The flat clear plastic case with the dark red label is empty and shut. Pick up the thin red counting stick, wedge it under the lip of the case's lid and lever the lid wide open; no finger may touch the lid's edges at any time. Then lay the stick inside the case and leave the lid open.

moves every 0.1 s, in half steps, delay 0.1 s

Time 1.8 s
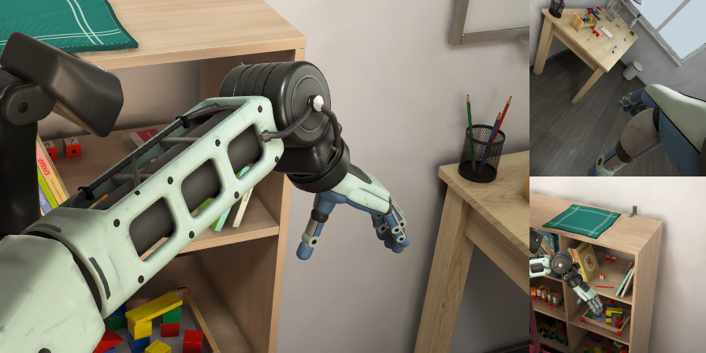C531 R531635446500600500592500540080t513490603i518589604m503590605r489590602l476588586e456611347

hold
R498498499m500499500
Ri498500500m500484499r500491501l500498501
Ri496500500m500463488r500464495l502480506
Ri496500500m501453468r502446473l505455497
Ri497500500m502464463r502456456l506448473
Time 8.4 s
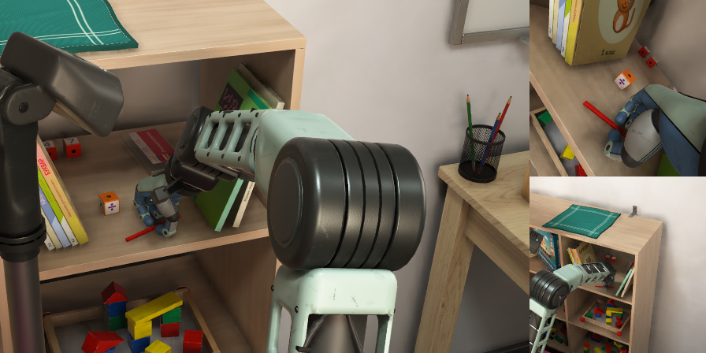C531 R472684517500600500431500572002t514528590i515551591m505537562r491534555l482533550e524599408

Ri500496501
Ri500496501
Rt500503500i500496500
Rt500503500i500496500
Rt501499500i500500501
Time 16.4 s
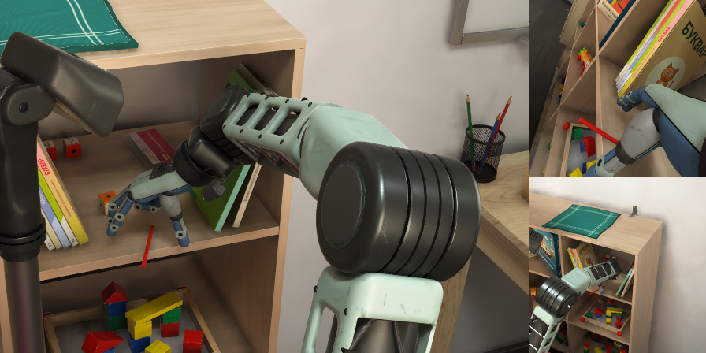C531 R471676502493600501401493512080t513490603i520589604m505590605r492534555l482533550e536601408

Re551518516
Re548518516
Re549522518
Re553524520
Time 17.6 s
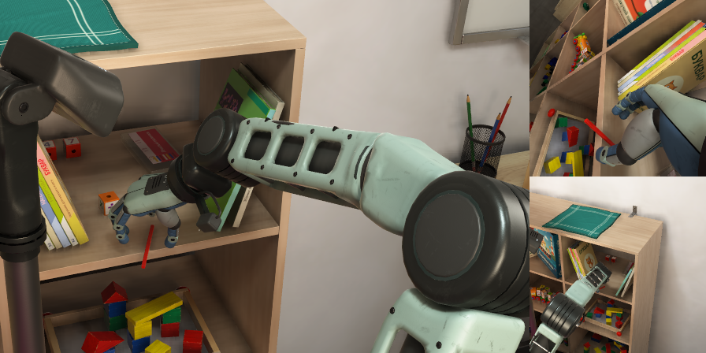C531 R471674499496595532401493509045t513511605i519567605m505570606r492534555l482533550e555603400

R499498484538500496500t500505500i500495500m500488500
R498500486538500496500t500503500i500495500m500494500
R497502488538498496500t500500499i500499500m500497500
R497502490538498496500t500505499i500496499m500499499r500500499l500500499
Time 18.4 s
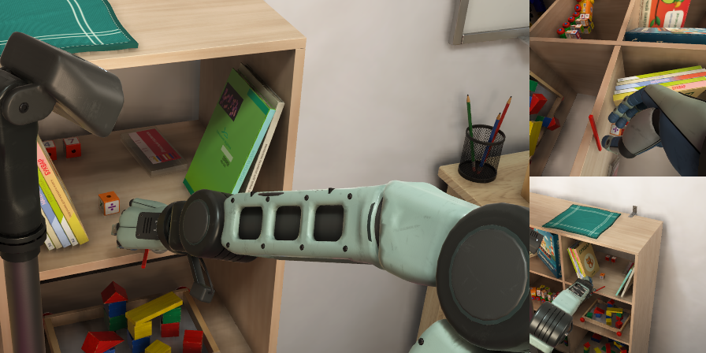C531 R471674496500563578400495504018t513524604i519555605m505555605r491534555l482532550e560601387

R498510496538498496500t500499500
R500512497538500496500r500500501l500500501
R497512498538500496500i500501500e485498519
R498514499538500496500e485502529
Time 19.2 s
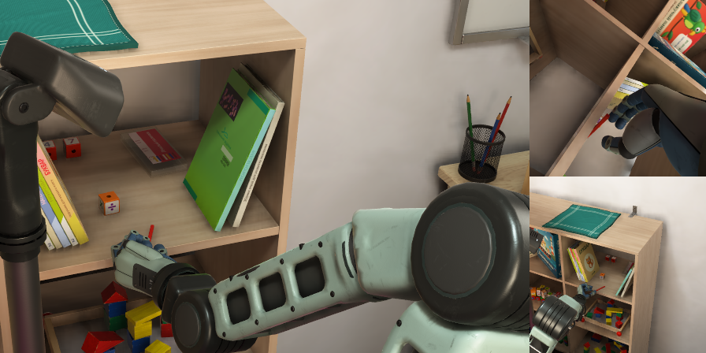C531 R471678496501511599400499501018t513524604i520555605m505554605r492534556l482533550e555602396

hold
hold
hold
hold
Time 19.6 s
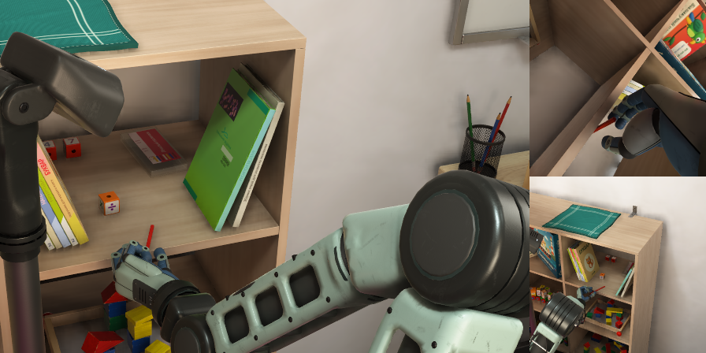C531 R471679496501500600400500501018t513524604i520555605m505554605r492534556l482533550e554603401

R497498500
R496498502
hold
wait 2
R499508502
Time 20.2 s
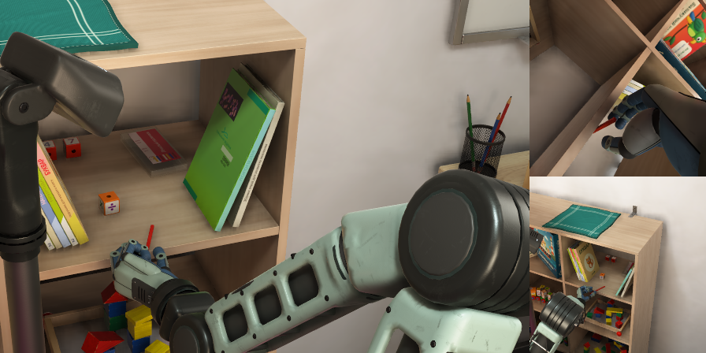C531 R471679496501500600400500501018t513524604i520555605m505554605r492534556l482533550e554603401

R498516503
R498514503
R498510503
R499504502
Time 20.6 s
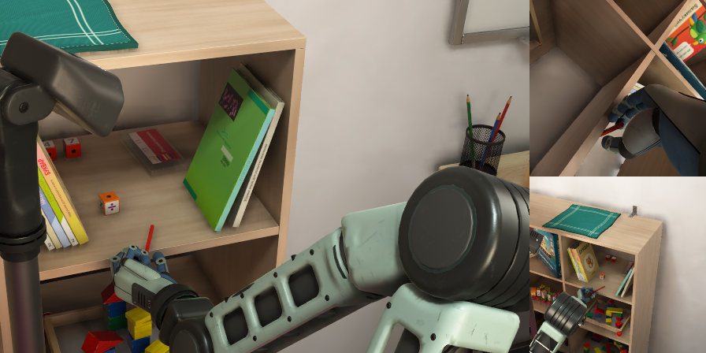C531 R471682497501500600400500501018t513524604i520555605m505554605r492534556l482533550e555604405

hold
hold
Rt500504500i500495500m500495500
hold
Ri500495500m500495500
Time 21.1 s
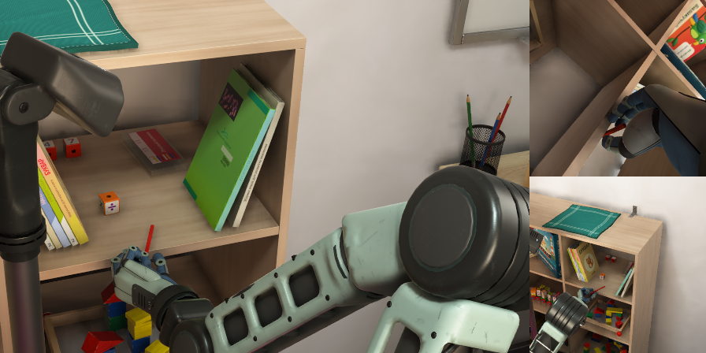C531 R471683497501500600400500501014t513525604i520553605m505552606r492534556l482533550e555605406

Rt500503501i500495500m500495500
Rt500503501i500495500m500495500
Rt500504500i500494500m500494500
Rt500506500i500494500m500495500
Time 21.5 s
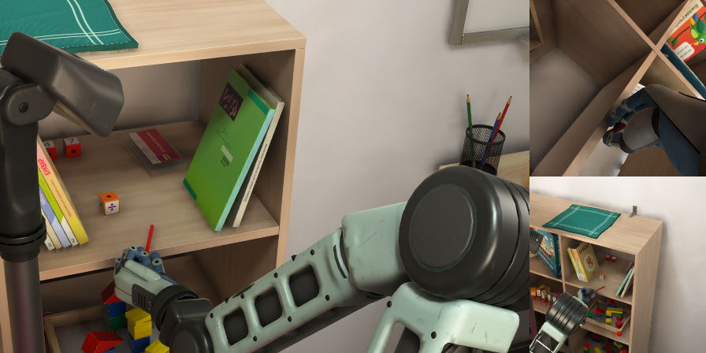C531 R471683497501500600400500501004t513529605i520547606m505546606r492534556l482533550e555605406

Rt500506500
Rt500502499i499498499m500498499
Rt500504498i499498499m500497498r500500498l500500499
Rm500498498l501500498
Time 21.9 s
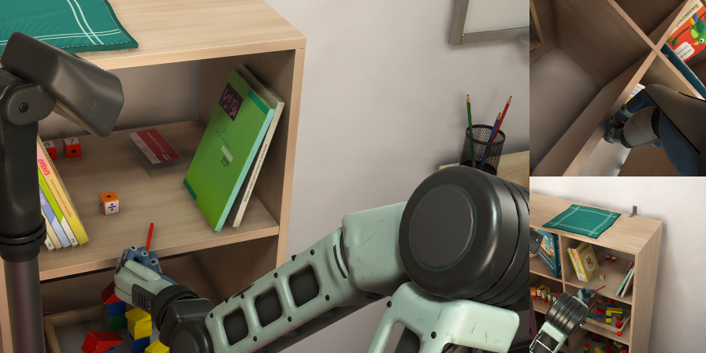C531 R471683497501500600400500501000t513532605i520542605m505543606r492534556l482533550e555605406

Rt500508498i500499500m500496499r500500497
Rt500509498m500496499l501500498
Rr500500498l500500498
Rt500505499i499498499r500500498
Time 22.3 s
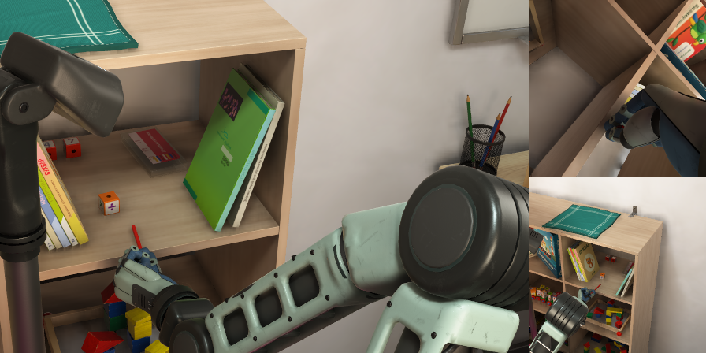C531 R471683497501500600400500501000t513536604i520541605m505540605r492534553l483533548e555605406

Rl500501498
Rr500501499
Rr500501499
hold
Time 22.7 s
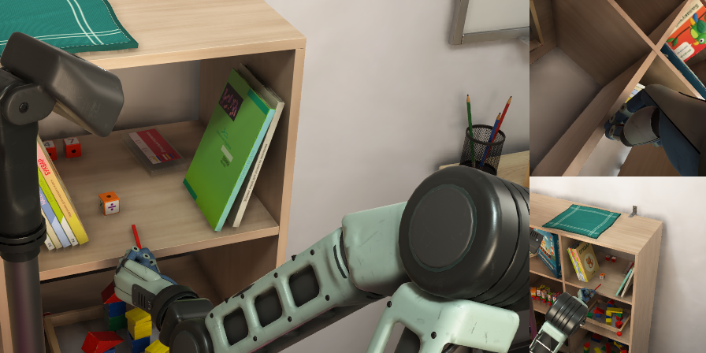C531 R471683497501500600400500501000t514537604i519540605m505540605r492534551l482534546e555605406

hold
R501472508498502506500
R505448516492504514500e503488462
R505450519489508522500e509494472
R504464518488512526500e510500490
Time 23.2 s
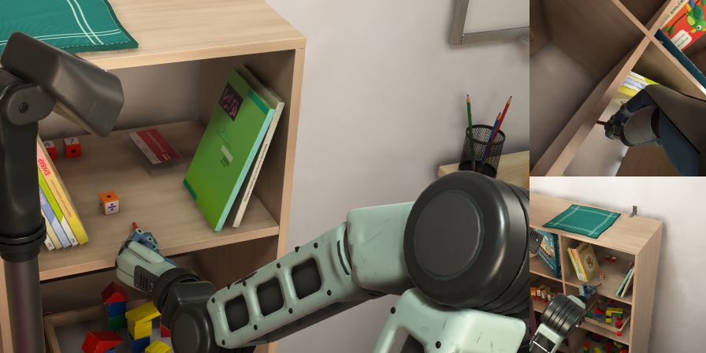C531 R472676499503504600400493504000t514537604i519539604m505540605r492534551l482534546e555604402

R502474514485512529500e508502499
R503476512486512532500
R503478512487512530500t499502499i500499500
R502480514485512529500t499503499
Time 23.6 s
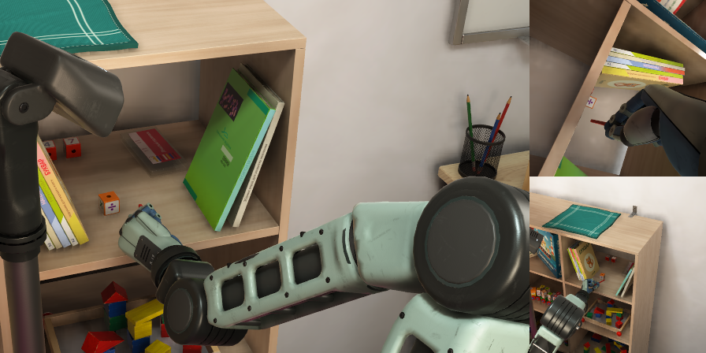C531 R473671503510516598405472514000t514537604i519539604m505540605r492534551l482534546e557604400

R500482513484512531500
R502484511485512529500e509504504
R502484511485512529500i500498499e511506506
R502484511485512529500
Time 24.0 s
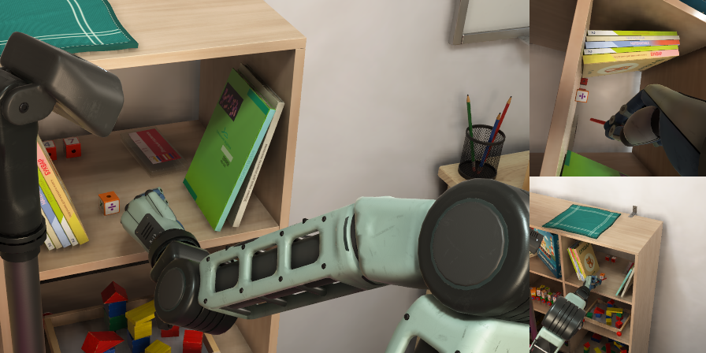C531 R474668506514530594415454527000t514537604i520540605m505540605r492534551l482534546e558604401

R502486511484512531500
R502488511484512531500
R502488514487512530500t499502499i499500500m500500499r500500501l500500501e509508512
R502490517487512530500e509510514
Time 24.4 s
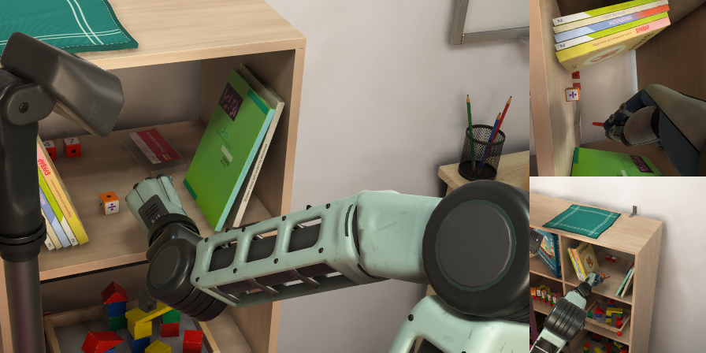C531 R474666508513544589430440540000t513537604i521541605m505540605r492534551l482534546e559605402

R504492518485512529500e508508513
R502492517485512529500t500503499i499498499e508508513
R503494520484512531500e508510516
R505494524484512531500t500504499i499497499m500498500e508510519
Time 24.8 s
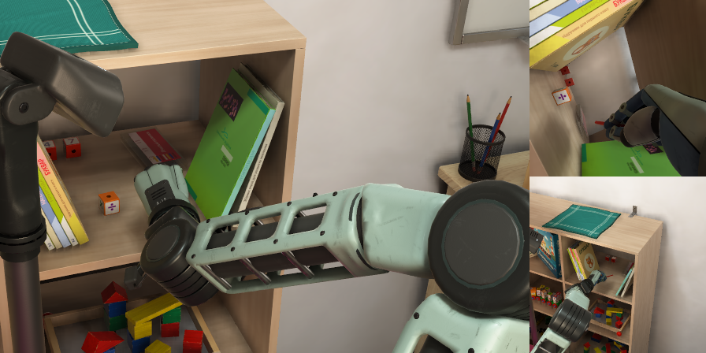C531 R475665512509556582449432553000t513537604i520542605m505541605r492534552l482534547e561607405

R505494526485512529500m500498499r500500499l500500499e509512522
R504496531485512529500t500505498i499496499e509514524
R506504542484512531500t500503499i499497499e509522537
R506512555485512529500t500502499i499498499m500499500e511530551
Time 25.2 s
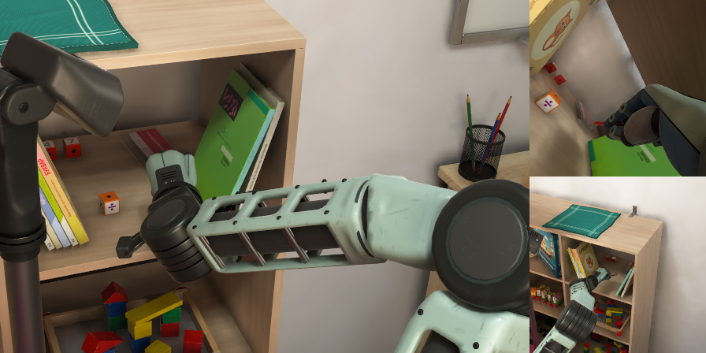C531 R476664519502567574471430565000t514538604i520541605m505541605r492534551l482534546e563610409

R506524572485512529500t499502499i499496499m500497500e512544570
R505530579487512528500e512550577
R503520552492508517500
R499506517498502506500t499502499i500501500m500500499l501500501
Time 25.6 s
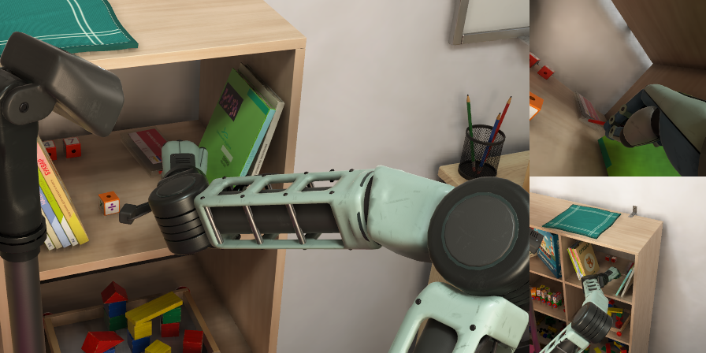C531 R477670534493574567491433574000t514536604i520539605m506540606r492534551l482534546e566618423

Rr500500501
R500498497
Rt499503499i499500500m499499499
hold
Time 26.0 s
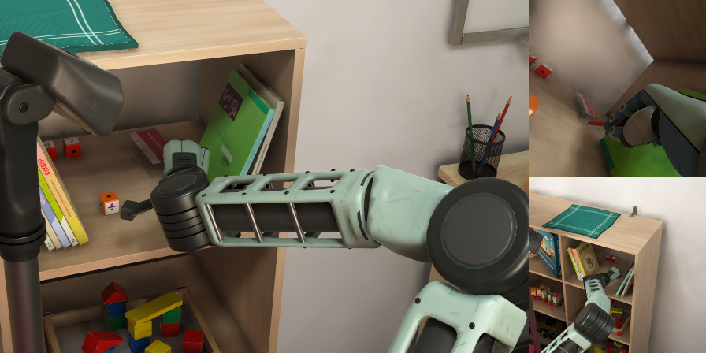C531 R477670535493574567492433574000t514537604i520540605m506541605r492534552l482534547e566620426

hold
R499496494r500500499
hold
hold
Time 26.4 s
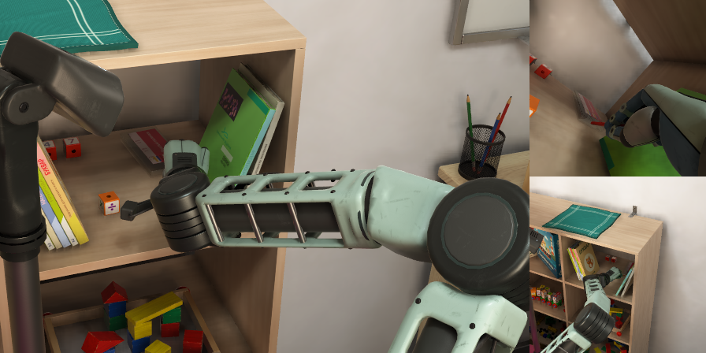C531 R478670534493574567492433574000t514538604i519541605m505541605r492534551l482534547e566620425

hold
R504502505
R507506510
R509506512
R506504512
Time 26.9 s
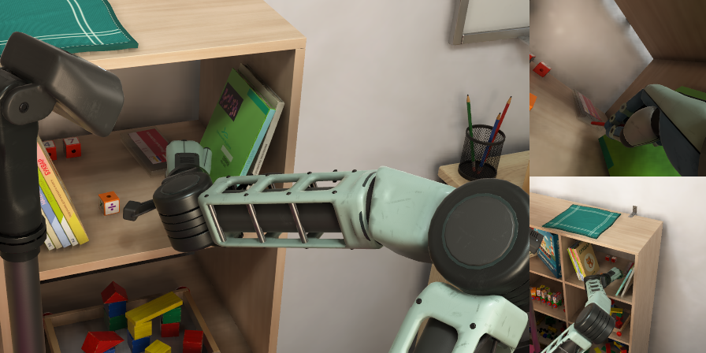C531 R479671535493574567492433574000t514538604i519541605m505541605r492534551l482534547e566621426

R499502514
R489500517
R485498519e491510521
R486498522i500497499m500496499e491512521
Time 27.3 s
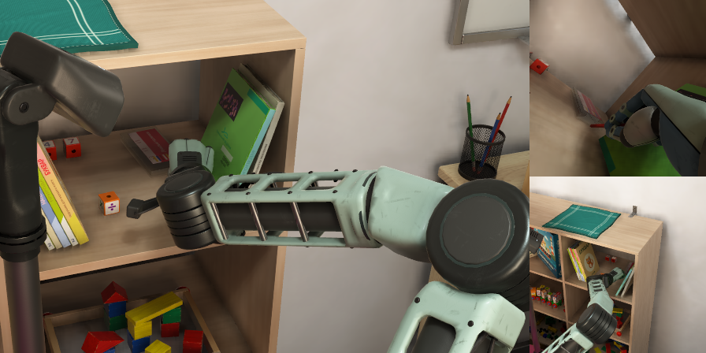C531 R479672539493574567492433574000t514538603i519541605m505541605r492534551l482534547e566622428

R487498520l500500499e490510520
R487498520t499503499e488508519
R487498520e488510519
R485498519t499503499i499499499m500500499e488510519
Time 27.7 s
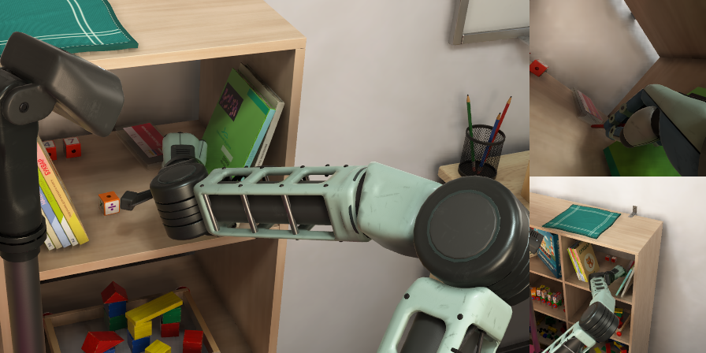C531 R476672544493574567492433574000t514537604i520540605m505540605r492534551l482534546e564624433

R485498519e488510519
R487498520t500503499e488510519
R489498517e491508516
R492500511t500503499e493506512
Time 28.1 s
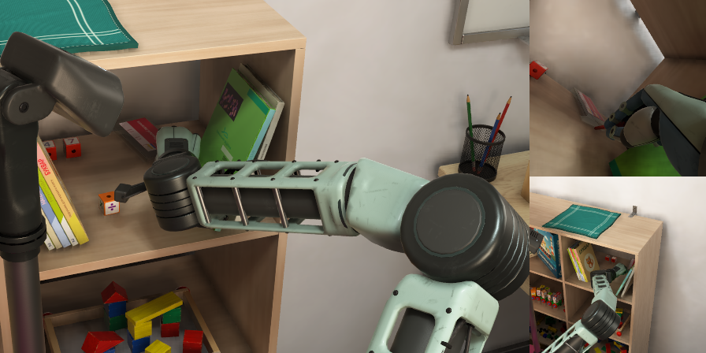C531 R473672549493574567492433574000t513537604i520542605m505541605r492534551l482534546e561626437

Rt500504499m500498499e497504508
R497498500i499496499r499501499
Rt500505498m500497499l500500499
Rt500502499i499497499m500499499r500501499
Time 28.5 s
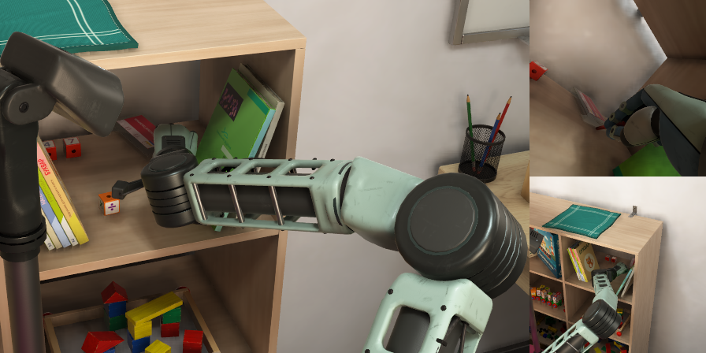C531 R472672550493574567492433574000t513538604i520543605m505541605r492534550l482534546e561627438

Rt500503499m500498499
R499494494500496500500t500502499m500499499
R500490487500492500500r500500501l500500501
R498490486500488500500
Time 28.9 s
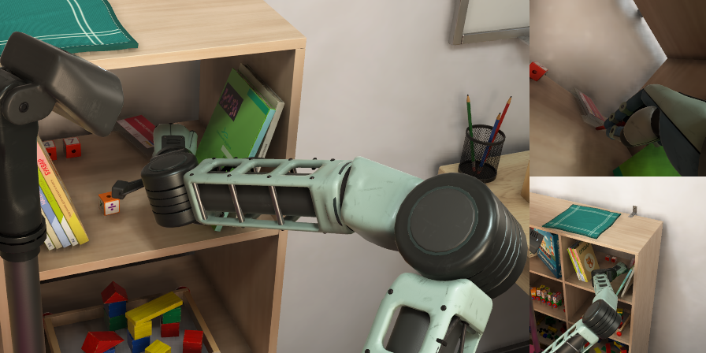C531 R472672550492574566491433574000t513537604i520543605m505541605r492535550l482534545e561627438

R497494488500488500500t500504499i499496499m500498499
R493498490500488500500
R490498490500488500500t500505498i498496498m500497499r500500499l500500499
R492500494500490500500t500503499i498497499m500498500
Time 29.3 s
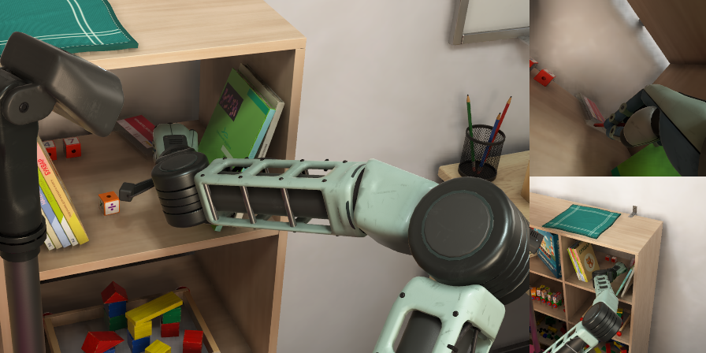C531 R471671548486574565485433573000t513537604i521542606m505541605r492535551l482534546e564627436

R491504498i499496498m500496499
R493504502498500499500
R497500508498502499500e492502507
R497496510497502500500i499497499e494504508
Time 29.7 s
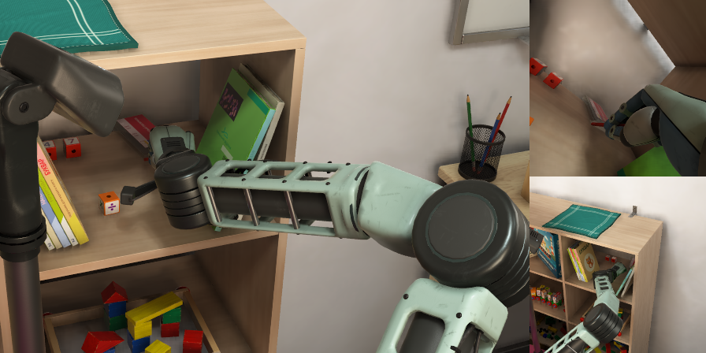C531 R470672548484575564482434572000t514537604i520540605m506540605r492535550l482534545e564628436

R497498510
R497498510500502500500
R497500510
R496500509
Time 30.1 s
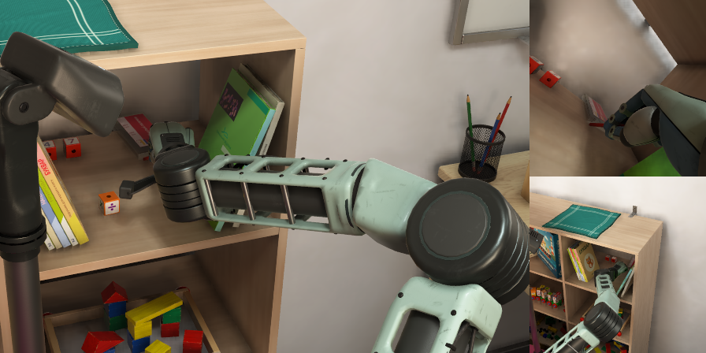C531 R470672550485575564483434573000t514537604i520539605m506539605r492535550l482534545e563628438

R496500509l501500501
R496502509503500500500
R496504509
R498504506
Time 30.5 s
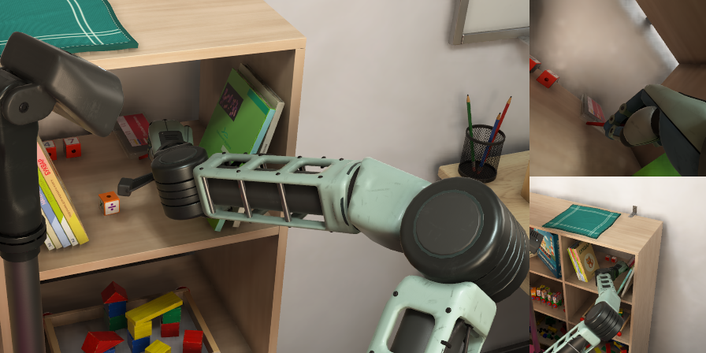C531 R469672552485575564483434573000t514537604i520539604m506539605r492535550l482534545e562629440

R497500500
hold
hold
R493498500500496500500
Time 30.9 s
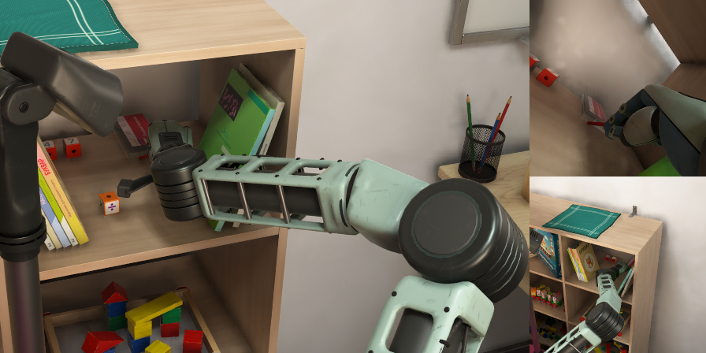C531 R469673553485575565483434573000t514537604i520539604m506539605r492535550l482534546e562630441

R486498502500490500500
R484498505500488500500
R485500506500488500500
R488502509498490499500
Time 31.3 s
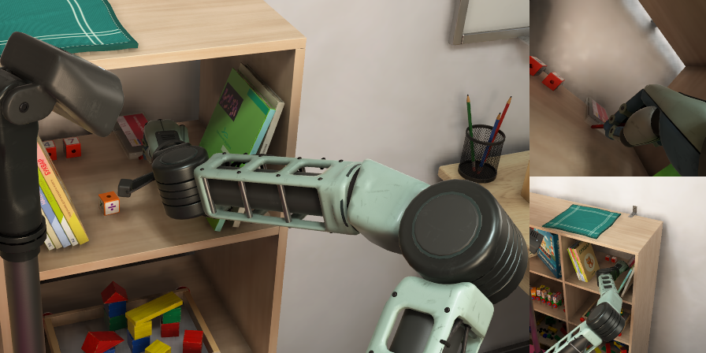C531 R467673554481575564479434572000t514537604i520539604m506539605r492535550l482534546e563631442

R491504508500492500500e506516512
R493504510502494501500e509522517
R494508511
hold
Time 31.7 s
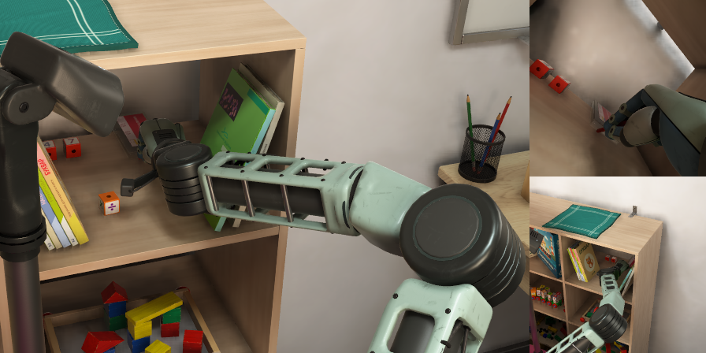C531 R465674556477575562474434570000t514537604i520540605m506539605r492535550l482534546e564634444

R497500500502500501500
hold
hold
R499502502
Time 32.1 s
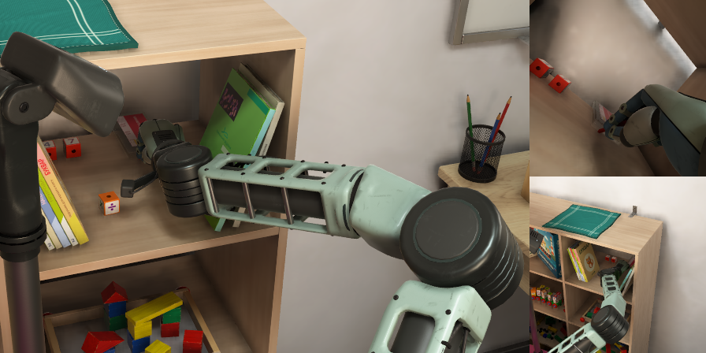C531 R464675557477574563475433570000t514537604i520540605m505539605r492535550l482534546e564636446

R496506505
R495508506
R494506508
R495506506t499503499m500499500
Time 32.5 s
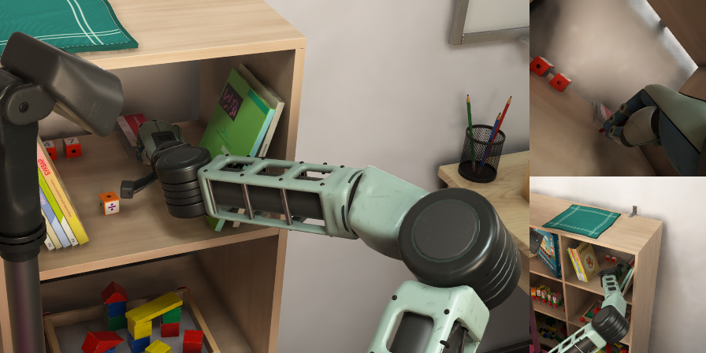C531 R464676558477574563475433570000t514537604i520540605m505538604r492535550l482534546e564637447

R495506506r500500501
Rt499504498
Rt499503499
Rt499504499
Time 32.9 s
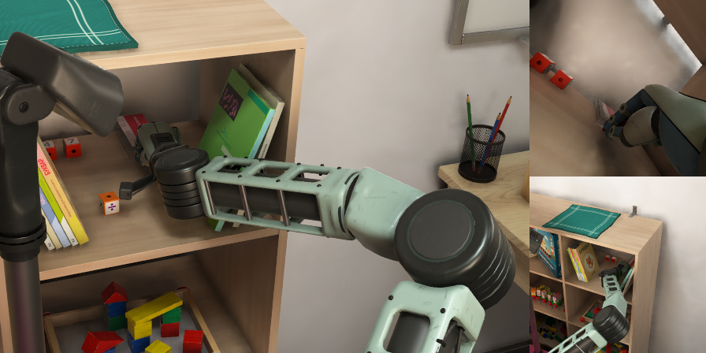C531 R463678560477574563475433570000t514536604i520540605m506539605r492535550l482534546e563638448

hold
hold
R499500502m499498499r500500499
R498502503
R498504503t499505498
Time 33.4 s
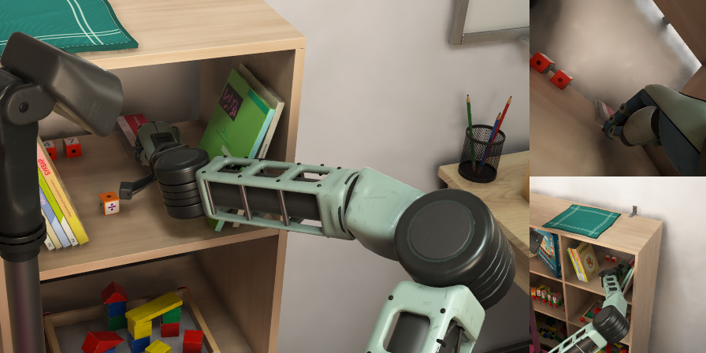C531 R463678560477574563475433570000t514536604i520539605m505538605r492535550l482534546e563639448

R498504503i499497499l500500499
R498502503t500506498
Rt500506498r499500499
Rt500507498i498496499m500497499l500500499
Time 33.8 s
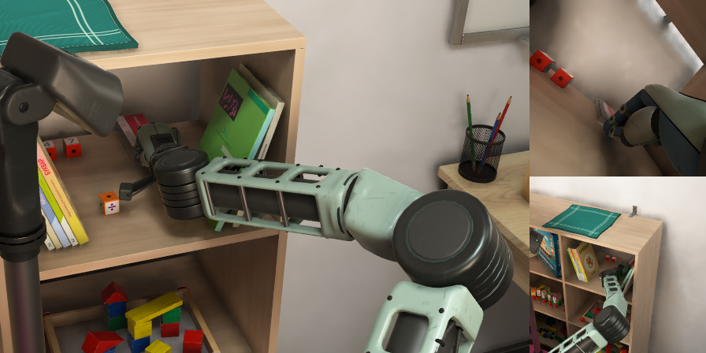C531 R463678560476574563475433570000t514537604i520540605m505538605r492535550l482534545e563639449

hold
Rt500510496i498495498m500496498
R499502502t502520491i496490496m499492495
R498502503t504530483i494485493m498488491
